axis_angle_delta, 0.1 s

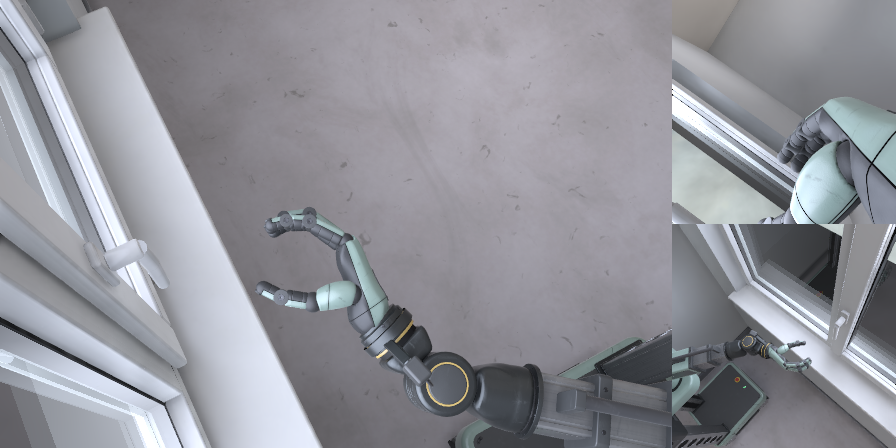R 552 -502 1334, 83 -55 14, -56 -81 15, 54, tips 15 13 124, 21 82 126, 4 82 125, -12 81 122. Camera 601 -257 2090, -16 -31 -94, -89 46 0

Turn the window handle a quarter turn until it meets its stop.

position: 2.1 -2.9 -0.2; rotation: 0.03 0.03 1.00 14.0; gripper: 5.0; thumb: 0.0 0.3 0.0; index: 0.0 -0.2 0.0; middle: 0.0 -0.2 0.0; ring: 0.0 0.0 0.0
